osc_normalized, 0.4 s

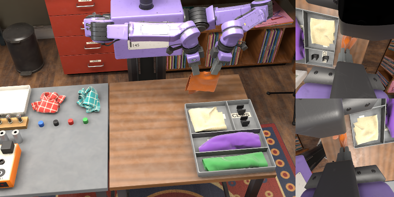R 368 185 184, 0 22 -97, 100 0 0, 4. L 367 267 178, 0 -22 -97, -100 0 0, 4. Base. Camera 1461 -80 1177, -69 4 -72, 8 100 -2

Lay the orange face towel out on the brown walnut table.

[-0.003, 0.001, 0.001, 0.000, 0.000, 0.000, 0.50, -0.005, -0.003, -0.004, 0.000, 0.000, 0.000, 0.92, 0.000, 0.000, 0.000]
